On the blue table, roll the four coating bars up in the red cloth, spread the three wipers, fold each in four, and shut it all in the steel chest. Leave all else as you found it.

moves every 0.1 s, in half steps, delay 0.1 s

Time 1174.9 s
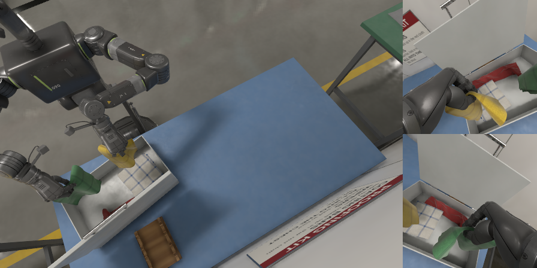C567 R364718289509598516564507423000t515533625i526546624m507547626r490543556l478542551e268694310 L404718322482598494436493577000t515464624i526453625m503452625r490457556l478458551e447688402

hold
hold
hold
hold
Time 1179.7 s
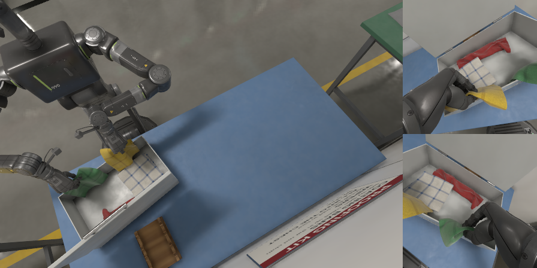C567 R347754302501597525563519425000t515533625i526546624m507547626r490543556l478542551e252708316 L388753336475597503437481575000t515464624i526453625m503452625r490457556l478458551e446707404

R507514495503500503500 L507514495503500503500e502500501
R509512492503500503500 L508514491503500503500
R510514488505500504500 L510514488505500504500
R513516488505500504500 L513516488506500505500
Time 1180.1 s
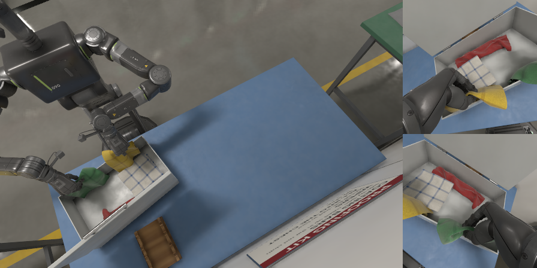C567 R349757301500596528563522425000t515533625i526546624m507547626r490543556l478542551e255709315 L389756334473596506437478574000t515464624i526453625m503452625r490457556l478458551e445708404

R513514488505500504500 L515514486503500505500
R515514486506500505500 L515514486505500504500
R513514485506500505500 L515514486505500504500
R515514486505500504500 L513514485505500504500
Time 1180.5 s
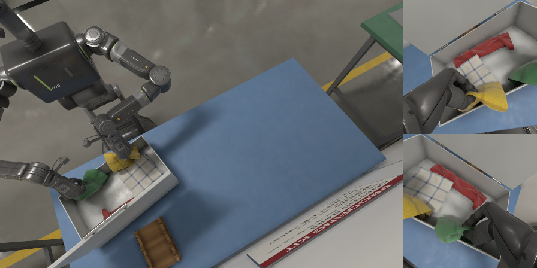C567 R352760297496595532562527427000t515533625i526546624m507547626r490543556l478542551e261710314 L392760331470595509438473574000t515464624i526453625m503452625r490457556l478458551e445709404

R514514483503500505500 L514516483505500504500
R516516482503500505500 L514518483506500505500
R517518480506500505500 L517518483506500505500
R519518482506500505500 L519518482506500505500
